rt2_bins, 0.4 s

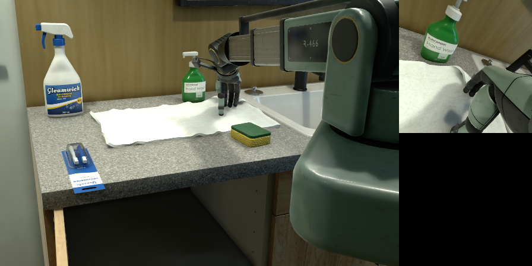R 515 -606 18, 3 -5 -100, 16 -99 6, 68, tips 15 3 124, 21 86 126, 4 86 125, -13 87 122. Camera 56 683 419, 36 -87 -34, -92 -39 2

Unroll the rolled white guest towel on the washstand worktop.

0 129 123 129 128 128 128 34 128 123 127 128 133 128 128 132 128 129 132 128
